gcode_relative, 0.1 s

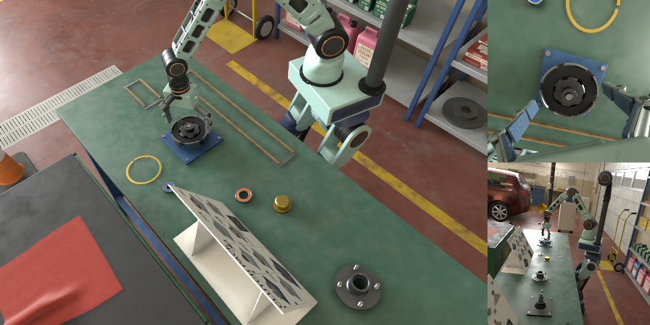R 505 -83 75, -1 0 -100, 72 -69 0, 138. Base. Camera 687 828 1077, -23 -55 -80, -90 42 -3

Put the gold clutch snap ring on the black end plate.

G91 G1 X10.7 Y3.0 Z6.4 A0.0 B0.0 C-2.0 S138.0
